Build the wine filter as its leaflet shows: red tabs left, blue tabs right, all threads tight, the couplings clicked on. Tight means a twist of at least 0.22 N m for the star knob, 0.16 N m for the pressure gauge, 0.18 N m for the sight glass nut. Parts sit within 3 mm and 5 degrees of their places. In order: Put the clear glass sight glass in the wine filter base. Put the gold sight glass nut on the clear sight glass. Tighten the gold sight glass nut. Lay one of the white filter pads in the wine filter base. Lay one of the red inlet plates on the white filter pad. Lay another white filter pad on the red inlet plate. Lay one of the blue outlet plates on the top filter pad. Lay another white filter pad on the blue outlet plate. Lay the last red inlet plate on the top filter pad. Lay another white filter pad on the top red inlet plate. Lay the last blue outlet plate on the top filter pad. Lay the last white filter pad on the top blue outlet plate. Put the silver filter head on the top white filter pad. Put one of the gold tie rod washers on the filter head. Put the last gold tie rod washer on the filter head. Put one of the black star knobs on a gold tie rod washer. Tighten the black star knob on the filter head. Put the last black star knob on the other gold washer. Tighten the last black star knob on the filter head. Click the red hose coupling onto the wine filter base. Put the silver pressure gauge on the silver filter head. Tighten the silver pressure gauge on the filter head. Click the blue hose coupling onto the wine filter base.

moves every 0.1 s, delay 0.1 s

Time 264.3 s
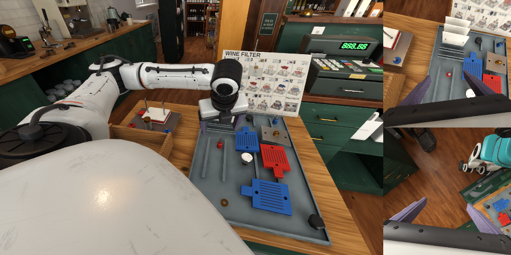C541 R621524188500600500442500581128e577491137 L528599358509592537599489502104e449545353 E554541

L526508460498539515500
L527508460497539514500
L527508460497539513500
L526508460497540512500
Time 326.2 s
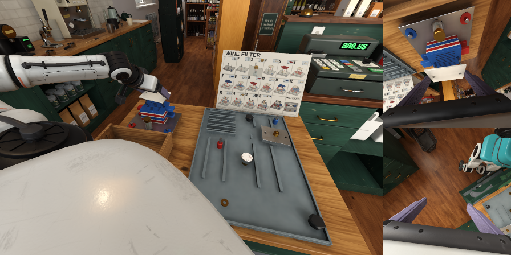C541 R621524188500600500442500581128e577492137 L461589408517571569404495528109e393529313 E554541

hold
hold
hold
hold
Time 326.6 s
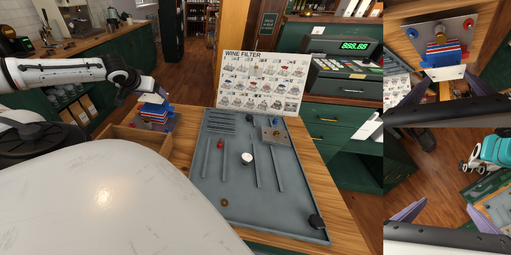C541 R621524188500600500442500581128e577492137 L459590408517571568403500524109e392530312 E554541

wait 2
L500503500500499500500
L500507500
L500507499
L500506499
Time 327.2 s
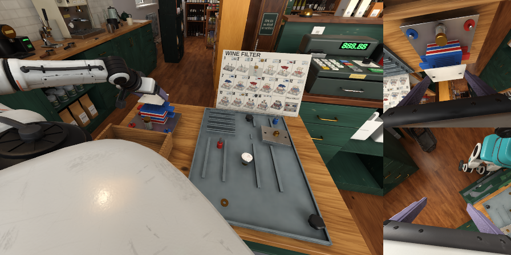C542 R621524188500600500442500581128e577492137 L459592408516571569403500523109e393530313 E554541

L500505500
L500504500
L500503500
hold
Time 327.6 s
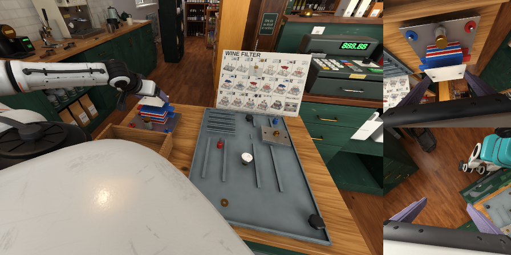C542 R621524188500600500442500581128e577492137 L459594407516571568403500523109e393530313 E554541

L500500500
hold
L500501500
L500508500
L500515500
L500514500
